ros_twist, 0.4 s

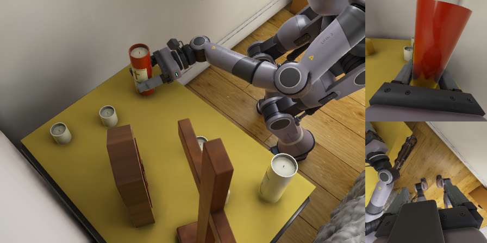R 451 27 221, 0 0 -100, 0 -100 0, 94. L 666 237 64, 93 31 -20, 31 -95 -1, 60. Camera 575 897 823, -3 -55 -84, -100 8 -2

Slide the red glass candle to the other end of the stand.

right_twist: {linear: {x: 0.000, y: 0.000, z: 0.000}, angular: {x: 0.00, y: 0.00, z: 0.00}}
right_gripper: {position: 0.094}
left_twist: {linear: {x: 0.053, y: -0.069, z: -0.019}, angular: {x: 0.00, y: 0.00, z: 0.02}}
left_gripper: {position: 0.051}
